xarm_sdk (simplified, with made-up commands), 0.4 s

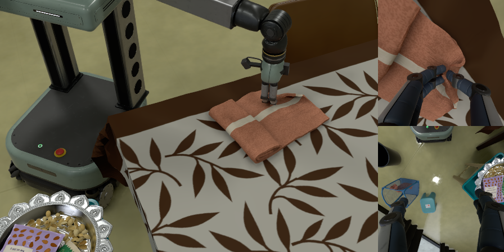R 665 71 993, 0 0 -100, 0 100 0, 126, tips 0 -75 146, 12 74 147, -12 74 147. L 145 859 775, -1 3 -100, -100 -6 1, 0, tips 0 18 144, 12 1 146, -12 1 145. Camera 1093 1054 1673, -62 -30 -72, -39 92 -4
right.set_servo_cartesian([665.3, 71.4, 993.0, -179.9, 0.0, -180.0])
right.set_gripper_position(850)
right.move_thumb(0.0, -74.9, 145.6)
right.move_index(11.5, 73.6, 146.8)
right.move_middle(-11.5, 73.6, 146.8)
left.set_servo_cartesian([144.9, 858.9, 774.7, 179.3, 1.8, -86.4])
left.set_gripper_position(0)
left.move_thumb(0.0, 17.8, 144.2)
left.move_index(11.5, 1.4, 145.5)
left.move_middle(-11.5, 1.0, 145.1)

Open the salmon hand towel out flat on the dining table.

right.set_servo_cartesian([665.4, 71.7, 992.8, -180.0, 0.0, -180.0])
left.set_servo_cartesian([125.7, 857.9, 795.4, 186.7, 0.4, -86.3])
left.move_thumb(0.0, -2.1, 135.4)
left.move_index(11.5, 17.5, 136.5)
left.move_middle(-11.5, 15.2, 137.0)
